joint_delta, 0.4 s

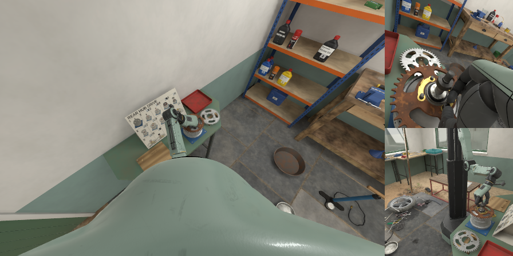R joints -11 17 84 -38 -94 91, 635 -21 145, 14 2 -99, 14 -99 0, 1, tips 23 40 129, 24 69 131, 8 53 78, -13 51 70. Torso joints 807. Base. Head -3 58. Camera 98 -4 973, 53 -3 -85, -5 -100 0

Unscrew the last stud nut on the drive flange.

R496634290529338842505t500498500i499505500m500500507r500498506 B500500500
